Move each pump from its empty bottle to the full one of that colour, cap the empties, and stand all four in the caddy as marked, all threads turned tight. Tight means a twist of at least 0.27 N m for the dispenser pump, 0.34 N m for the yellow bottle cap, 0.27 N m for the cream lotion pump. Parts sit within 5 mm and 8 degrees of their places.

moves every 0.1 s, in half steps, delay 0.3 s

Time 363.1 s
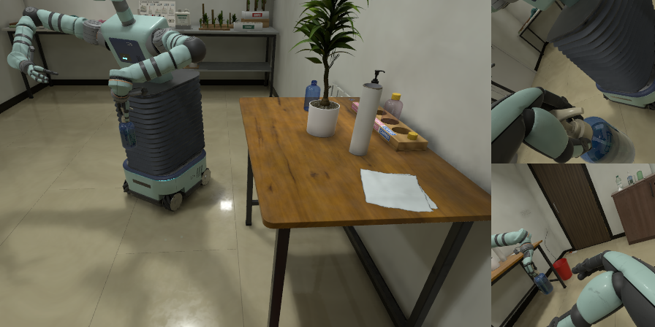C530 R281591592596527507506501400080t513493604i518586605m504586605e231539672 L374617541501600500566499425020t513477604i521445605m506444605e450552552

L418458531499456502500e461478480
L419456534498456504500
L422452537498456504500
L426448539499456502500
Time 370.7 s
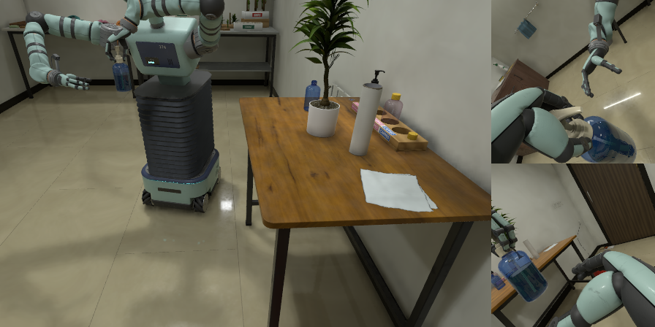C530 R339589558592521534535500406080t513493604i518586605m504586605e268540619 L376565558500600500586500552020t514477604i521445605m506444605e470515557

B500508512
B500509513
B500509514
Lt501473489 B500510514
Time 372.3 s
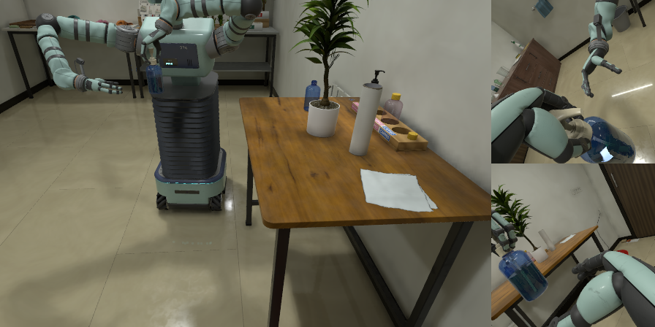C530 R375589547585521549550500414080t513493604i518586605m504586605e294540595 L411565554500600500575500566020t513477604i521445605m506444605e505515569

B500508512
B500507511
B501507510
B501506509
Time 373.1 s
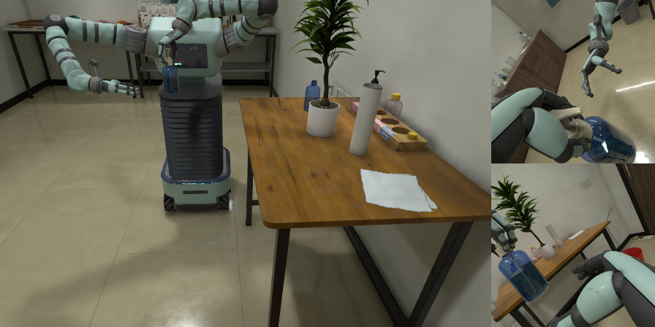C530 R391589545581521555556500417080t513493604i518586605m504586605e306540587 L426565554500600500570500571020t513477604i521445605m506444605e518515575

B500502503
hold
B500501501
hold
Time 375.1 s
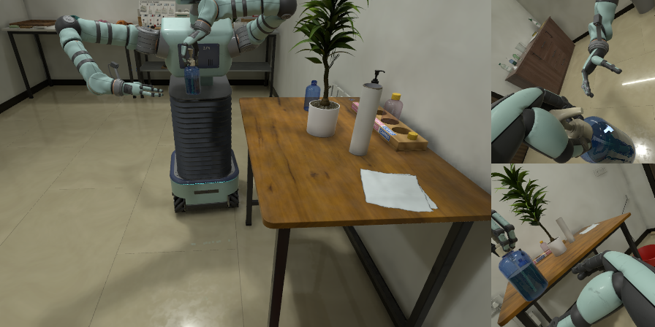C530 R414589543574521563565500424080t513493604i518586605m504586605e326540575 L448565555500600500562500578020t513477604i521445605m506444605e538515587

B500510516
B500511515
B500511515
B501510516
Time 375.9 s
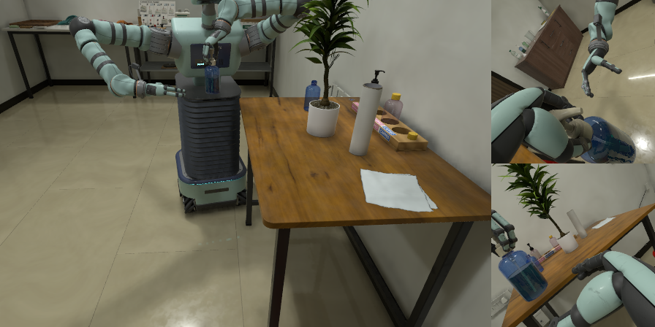C530 R435589543568521570572500430080t513493604i518586605m504586605e344540567 L468565559500600500555500584020t513477604i521445605m506444605e554515599

B500509513
B500508513
B500508512
Lt505473489 B500507510
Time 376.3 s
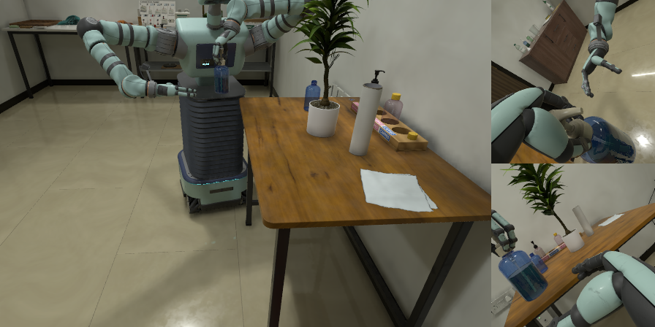C530 R445589544565521573575500434080t513493604i518586605m504586605e353540564 L477565562500600500551500586020t513477604i521445605m506444605e561515605

B500506509
B500506509
B500505508
B500504506
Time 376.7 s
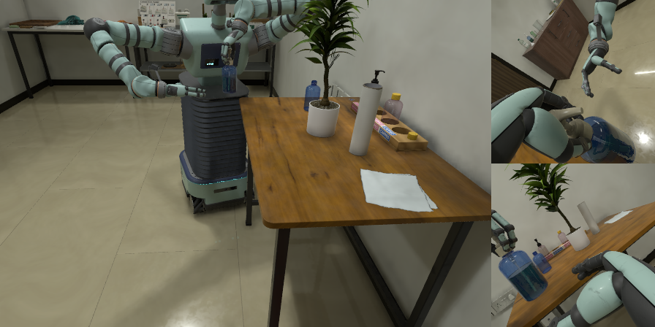C530 R452589545562521575577500436080t513493604i518586605m504586605e359540562 L484565564500600500548500588020t514477604i521445605m506444605e566515610

B501504505
B501503504
B500501503
hold
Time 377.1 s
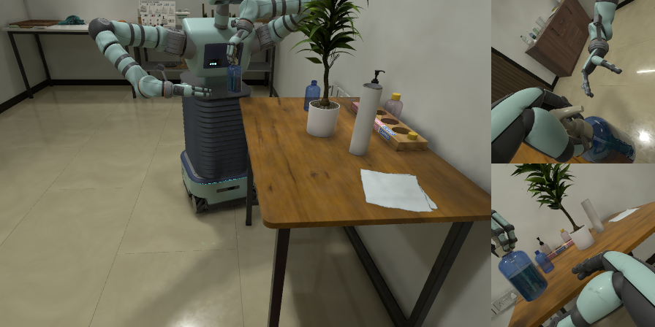C530 R457589546561521577578500438080t513493604i518586605m504586605e363540561 L488565565500600500546500589020t515477604i521445605m506444605e569515613

B500501500
B500501501
B500502503
B500503505
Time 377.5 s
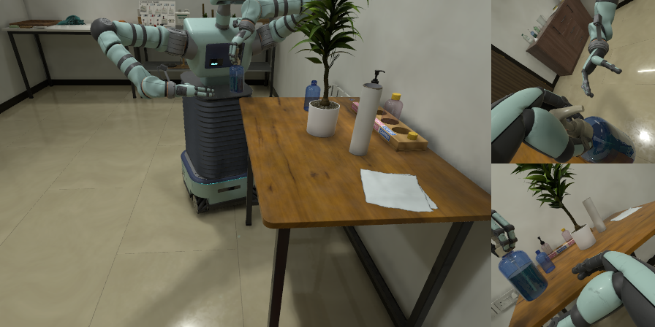C530 R458589546560521577579500439080t513493604i518586605m504586605e364540561 L489565566500600500545500589020t515477604i521445605m506444605e570515613

B500504506
B500505507
Lt502473489 B500506508
B500507510
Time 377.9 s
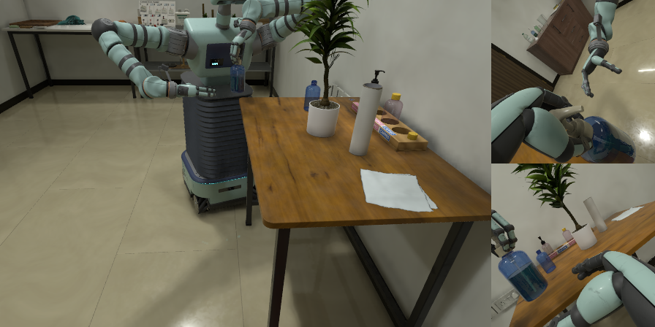C530 R461589547559521578580500439080t513493604i518586605m504586605e367540560 L492565566500600500544500590020t515477604i521445605m506444605e572515615

B500508511
B500508512
B500508513
B501509514
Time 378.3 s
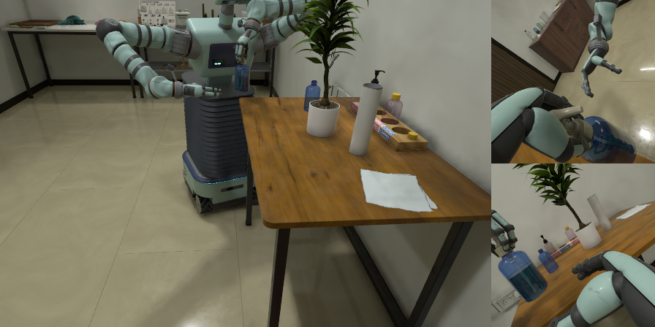C530 R467589548557521579581500442080t513493604i518586605m504586605e373540558 L497565569500600500542500591020t514477604i521445605m506444605e576515620

B501510515
B500510515
B500510515
B500511515
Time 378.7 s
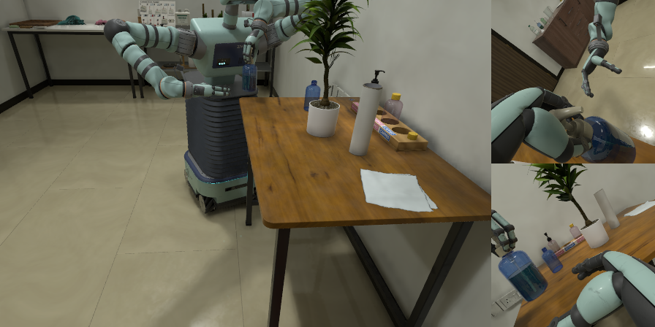C530 R475589550554521582584500445080t513493604i518586605m504586605e382540556 L505565572500600500538500592020t514477604i521445605m506444605e582515627

B500511515
B500510515
B500510515
B500510515
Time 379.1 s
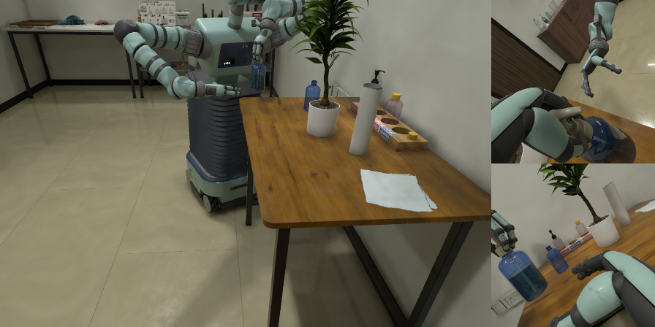C530 R485589553550521584586500449080t513493604i518586605m504586605e392540555 L514565576500600500534500594020t514477604i521445605m506444605e588515635

B500509514
B501509513
B501509512
B500508511
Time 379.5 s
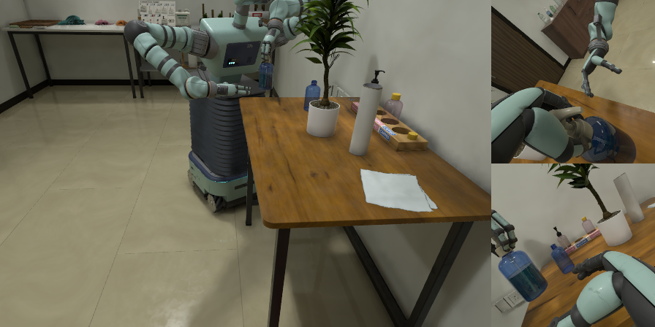C530 R495589556546521586588500453080t513493604i518586605m504586605e401540554 L522565581500600500529500596020t514477604i521445605m506444605e593515643

B500507511
B500506509
B500505508
B500504507
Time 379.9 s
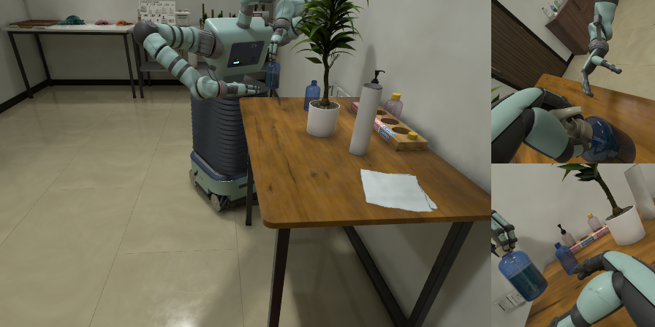C530 R503589559543521588590500456080t513493604i518586605m504586605e409540553 L529565585500600500526500597020t514477604i521445605m506444605e598515649

B500503505
B500503503
B500502502
hold
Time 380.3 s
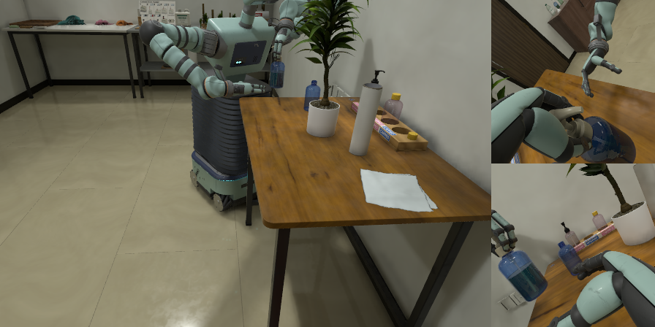C530 R507589561540521589591500459080t513493604i518586605m504586605e413540553 L533565587500600500523500597020t514477604i521445605m506444605e600515653

hold
R503512508500498500500 L484506493500508500500
R509526515 L466516483500518500500
R510528513500498500500 L457524474500526500500
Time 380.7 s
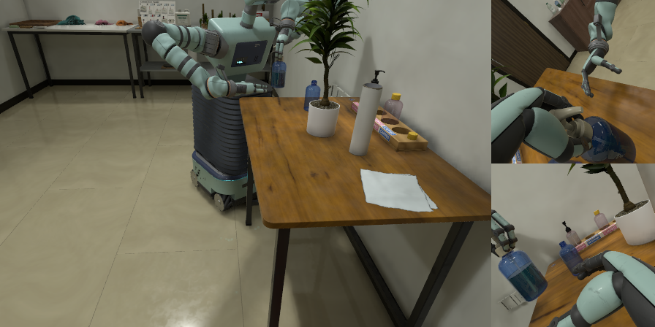C530 R508589562540521589591500459080t513493604i518586605m504586605e414540553 L534565588500600500523500597020t514477604i521445605m506444605e601515653

R507522510500498500500 L451528472500528500500
R503510508 L451528472499528502500
L454524475497526501500
L461526480497520501500
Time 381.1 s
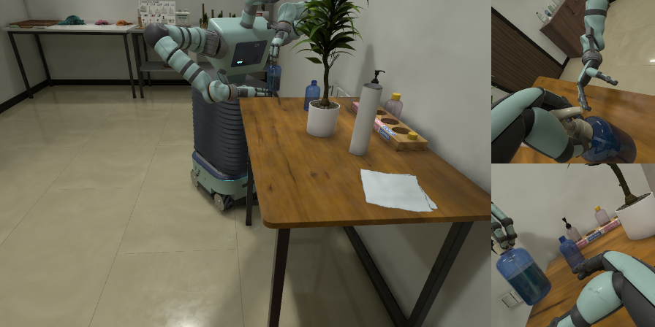C530 R510595564539521590592500461080t513493604i518586605m504586605e418542550 L526570583501600501537499593020t514477604i521445605m506444605e597521643

R501496503 L472528485499514502500
L485528493500508500500
L494526499
L499520502
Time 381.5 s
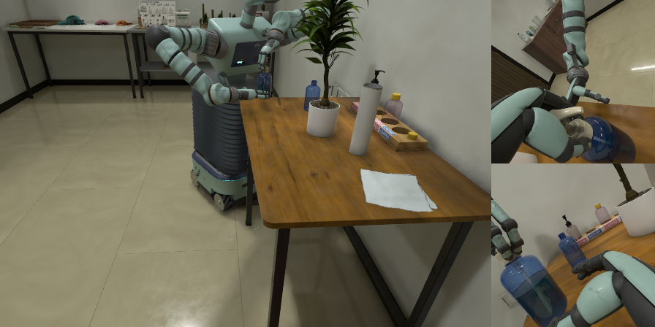C530 R510596564538521590592500461080t513493604i518586605m504586605e418543550 L517577577500600500553500585020t514477604i521445605m506444605e593528634

L500514504t501479493i498510497m499509497
L500506504t500493498i499504499m500503499
Lt500501500i500499500m500499500
Lt501501500i500499500
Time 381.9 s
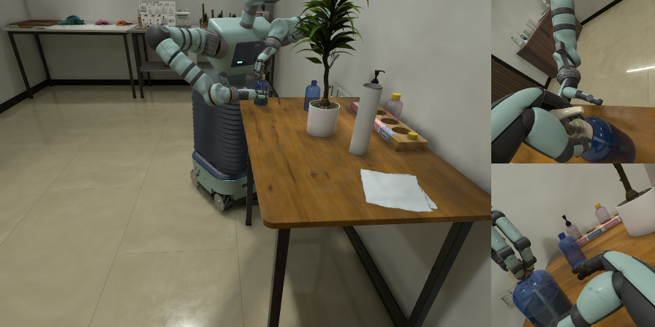C530 R510596564538521590592500461080t513493604i518586605m504586605e418543550 L516583576500600501555499584020t514477604i521445605m506444605e592531632

Lt501501500i500498500m500498500
Lt500501500i500498500m500498500
Lt500505500i500495500m500494500
Lt499510500i500492500m500492500
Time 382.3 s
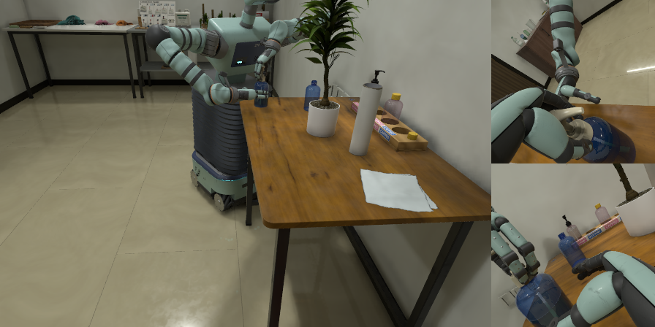C530 R510596564538521590592500461080t513493604i518586605m504586605e418543550 L515583577500600500555500584025t514480604i521443605m506442605e592532632

Li499493500
Lt499504500
hold
R502496505 Lt500499500
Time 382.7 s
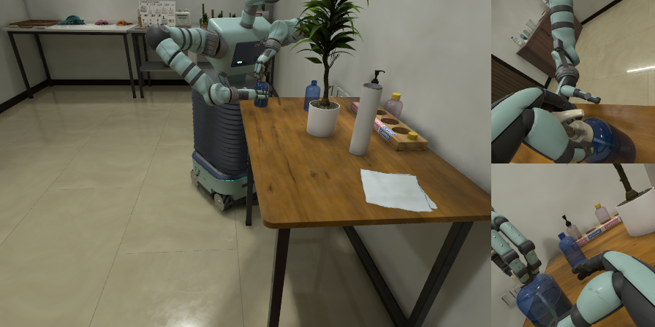C530 R510596564538521590592500461080t513493604i518586605m504586605e418543550 L516583577500600500555500584038t513486604i521436605m506435605e592531632

R510496522
R517494540
R519494550
R521496551 L501496503497498501500
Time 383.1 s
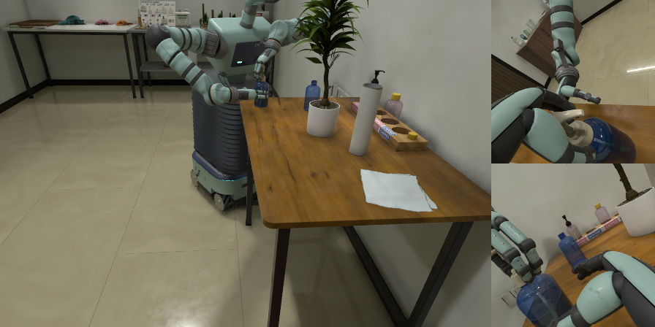C530 R511596565538521590592500461080t513493604i518586605m504586605e418543550 L515583577500600500555499584042t513488604i520434605m506433605e592531632

R519498546
R515498540t500503500i500498500m500497500 L499498502500500500500
R512496532t500505500i500496500m500495500
R509496524t500505500i500496500m500495500
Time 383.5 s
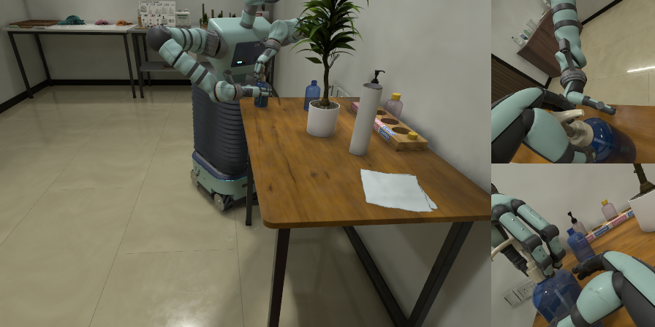C530 R515596575538521590592500461080t513493604i518586605m504586605e420544549 L516583576500600499554501584042t513488604i520434605m506433605e593532633

R504496515t500505500i500496500m500495500
Rt500505500i500496500m500495500
Rt499505500i500501500m500495500
Rt499505500m500495500
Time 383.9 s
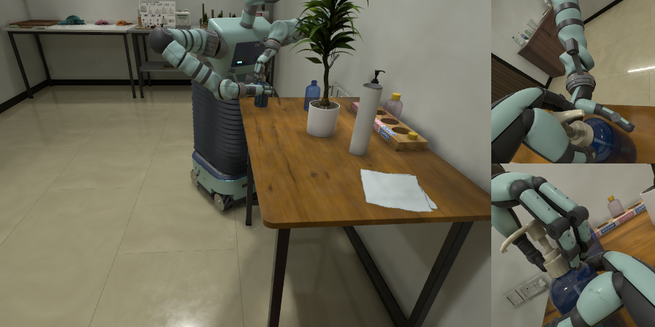C530 R518596581538521590592500461069t513499605i517581606m504581605e421545548 L515583576500600500554500584042t513488604i520434605m506433605e592532632

Rt500505500m500495500
Rt500504500m500495500
Rt500504500m500495500
Rt500504500m500495500
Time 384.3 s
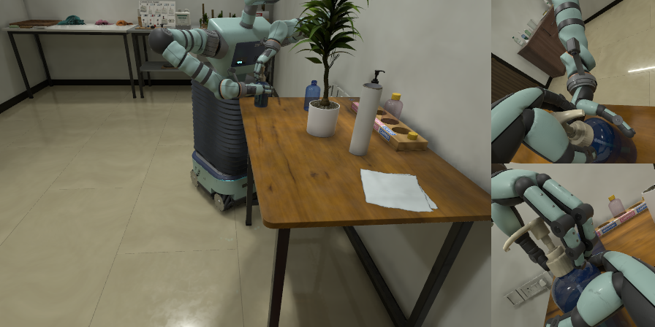C530 R518596581538521590592500461061t512504605i517581606m504574605e421545548 L515583576500600500554500584042t513488604i520434605m506433605e592532632

Rt500504500m500495500
Rt500504500m500495500
Rt500504500m500498500
Rt501509499i500494501m500497499
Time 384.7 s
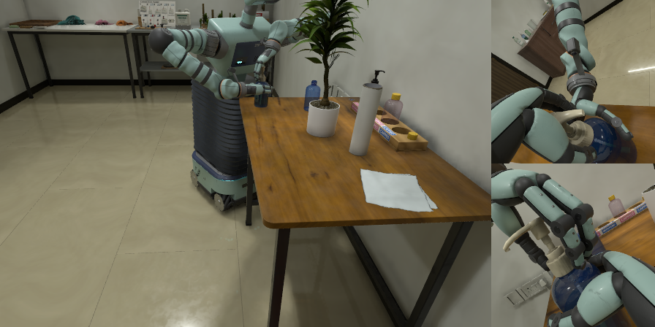C530 R518596581538521590592500461053t513509605i517582605m504568605e421545548 L515583576500600500554500584042t513488604i520434605m506433605e592532632

Rt502528493i500479501m500490497
R499498502t504543482i499466497m500483494
R501502503t505544479i499467495m500481493
R502506501t505542480i499474496
R500508500i499478498
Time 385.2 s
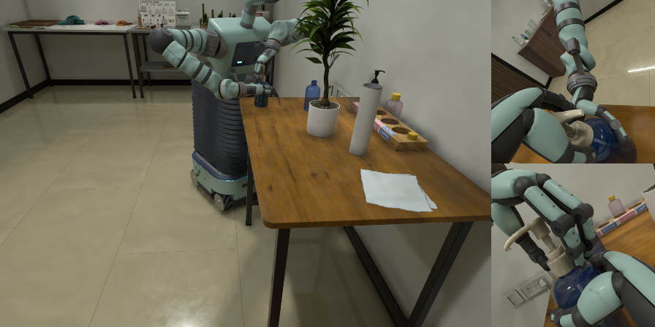C530 R517596582538521590592500461040t513516603i518574606m504566605e421545548 L515583576500600500554500584042t513488604i520434605m506433605e592532632

R500510500
R500510500t503542481m500483494
R500510500501500503500t503542480i499475496m500485495
hold
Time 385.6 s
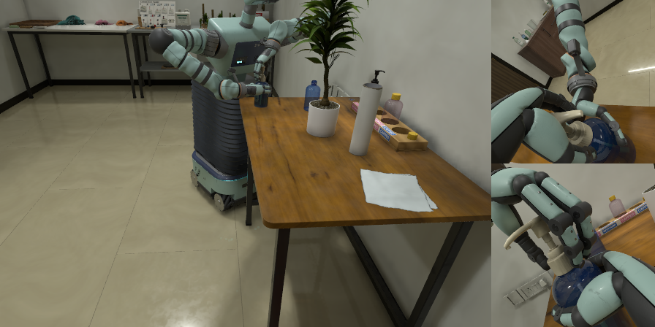C530 R518596582539521590592499461036t515517603i518569605m504564605e421546548 L515583577500600500554500584042t513488604i520434605m506433605e592532632

hold
L504496502t500497500i500503500m499503500
L506496501t500491500i500508500m499508500
L506496501t500488500i500512500m500512500
Lt500489500i500512500m500512500
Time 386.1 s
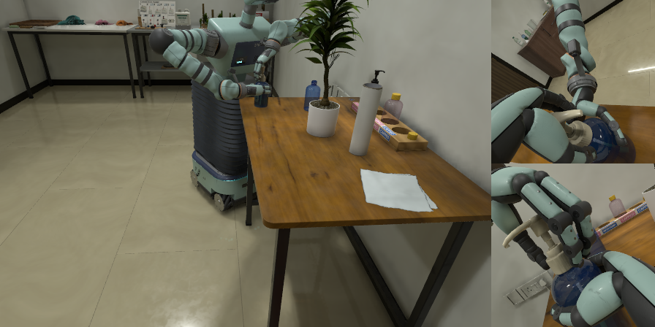C530 R518596582538521590592499461035t516517603i519567605m505564605e422546548 L516583577500600500554500584041t513488604i520434605m506434605e593532632

Lt500491500i500503500m500505500
L499498502500504500500t500495499i499504499m500503499
L501498503500528500500t502481493i498511496m500509495
L502498501500552500500t504469485i497518493m499516492
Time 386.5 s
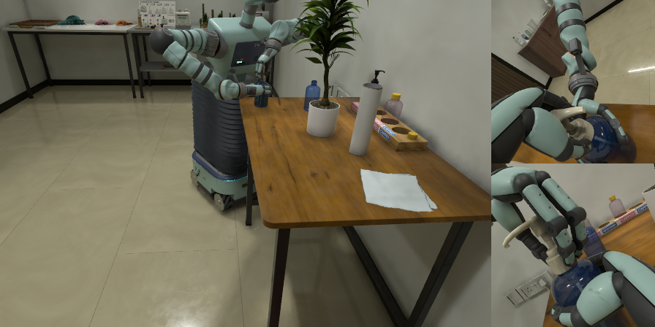C530 R518596582538521590592499461035t516517603i519567605m505564605e422546548 L516583576500600500554500584023t513479605i521443606m505444606e593532633

L502498501500560500500t503466484i497520493m499517492
L499498502500558500500
L498496504500538500500t498468485m500515493
R500508500 Lt497468484i498521492
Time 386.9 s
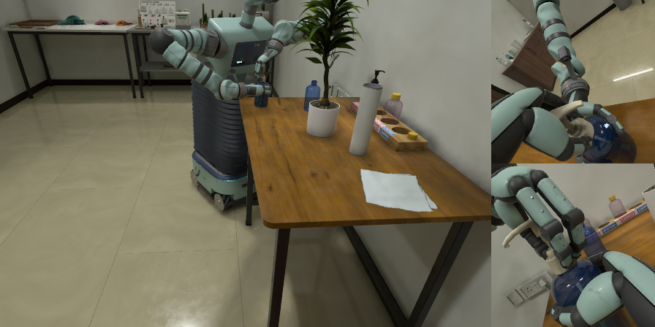C530 R518596582539521590592499461035t516517603i519567605m505563605e421546548 L516583576500600500578500563020t518476604i519443606m504445605e595539632

Lt496469485
hold
L498498504500504500500
L498498504500520500500t494469485
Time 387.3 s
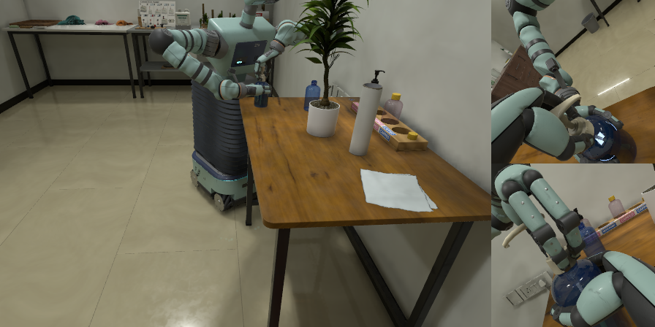C530 R518596582539521590592499460035t516517603i519567605m505563605e421546548 L516583576500600500587500549019t518476604i519442606m503446605e595543631

L498498504500538500500
L501498503500546500500
L500498504500544500500t492469484
L500498504501528498500
Lt488470485i499522492m502512494
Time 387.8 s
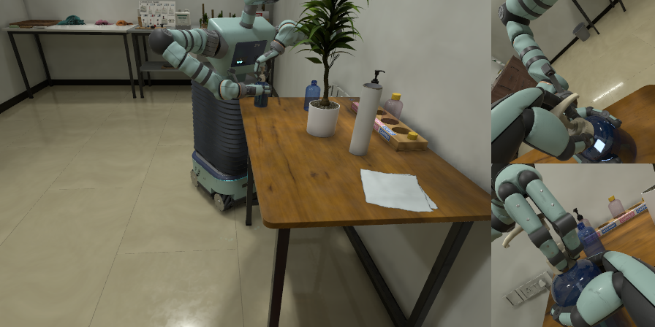C530 R518596582539521590592499460035t516517603i519567605m505563605e421546548 L516583576500600499595501532018t520475604i518442606m503447604e593547629

hold
Lt485470485
L500498504502496501500
L500498504503464499500
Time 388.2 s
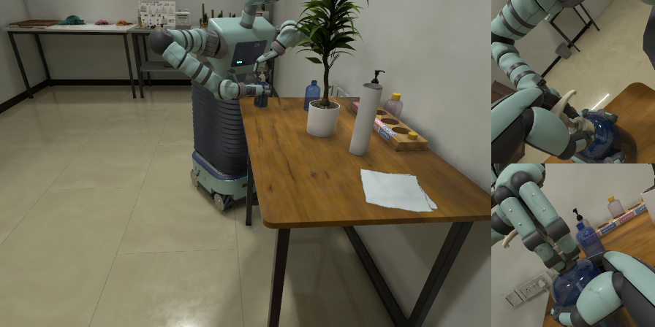C530 R518596582540521589592499460035t517517603i519567605m504563605e421546548 L516583576500600499599501517017t522475603i518442606m502448604e592549628

L499498506501436498500t490476489i500518494m502510495
L500498504500452500500t497491498i500506499m501504499
L501498503500480500500t505499500i499499500m499501500
L501498503501490498500t505500499i499498500m499501499
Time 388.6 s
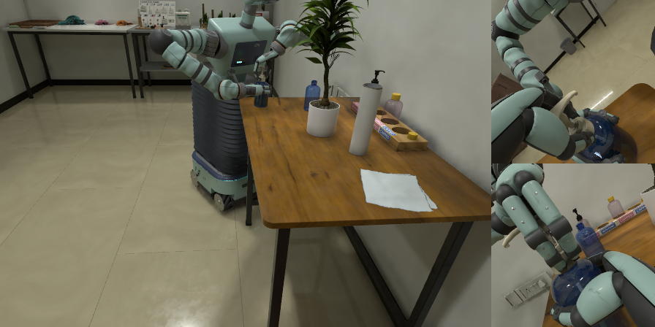C530 R517596582540521589592499460035t516517603i519567605m504563605e421546548 L516583576500600500593500536019t518476604i518442606m503446605e594544630

L501498503501484498500t504500499i499498500m499500499
L501498503500452500500t502501499i499498500m500499499
L501496503500426500500t499506500i499494500m500495500
L499494502499448502500t495507501i501495500m502492501
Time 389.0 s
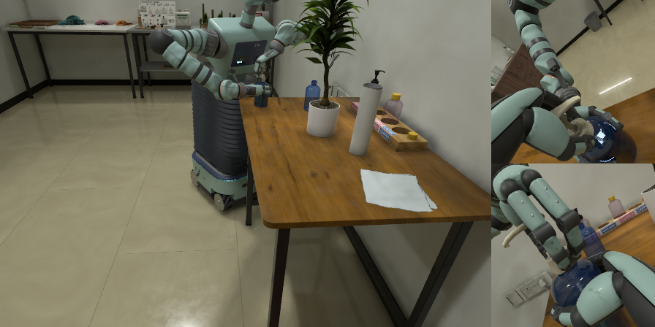C530 R518596582539521590592499460035t516517603i519567605m504563605e421546548 L516583577500600500585500553023t521478604i518440606m502444605e595541632

L500496500499482502500t493506501i502498500m503493501
Lt494503501m503497501
L502498501m501499500
Lt498500500
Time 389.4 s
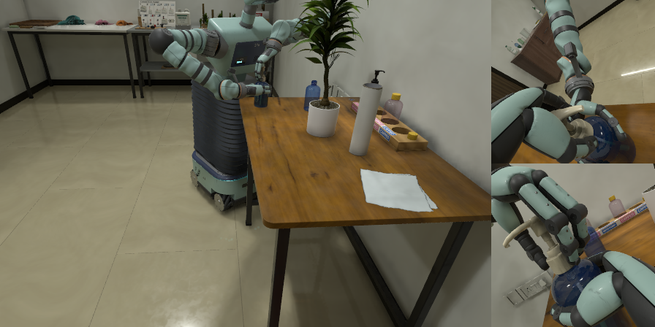C530 R517596582538521590592499461035t516517603i519568605m504563605e421546548 L516583577500600500559500581034t519483604i518435606m503438605e593532633

Lt498500500
Lm501500500
L502500501
hold
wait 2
